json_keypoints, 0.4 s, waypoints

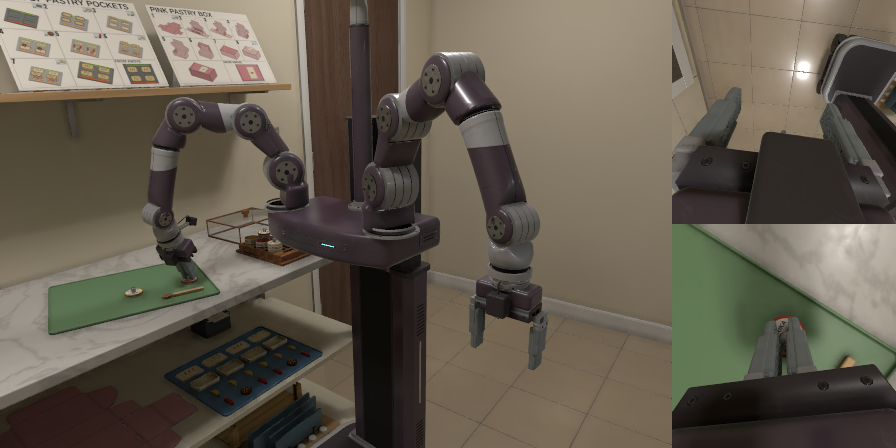R 272 -401 31, -39 -19 -90, -44 90 1, 12. L 173 528 96, 0 0 -100, 0 -100 0, 94. Base. Camera 885 858 542, -67 -69 -27, -71 71 -4
{"right": {"points": [318.5, -378.9, 139.8, 279.2, -415.8, 31.3, 264.9, -386.8, 31.5]}, "left": {"points": [173.6, 527.9, 216.4, 173.4, 470.7, 96.5, 173.4, 584.7, 96.3]}, "base": [0.0, 0.0, 0.000]}

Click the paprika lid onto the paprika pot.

{"right": {"points": [313.3, -382.2, 168.7, 270.3, -412.3, 60.3, 261.9, -393.7, 60.5]}, "left": {"points": [173.6, 527.7, 216.5, 173.6, 470.6, 96.5, 173.6, 584.6, 96.4]}, "base": [0.0, -0.1, 0.000]}
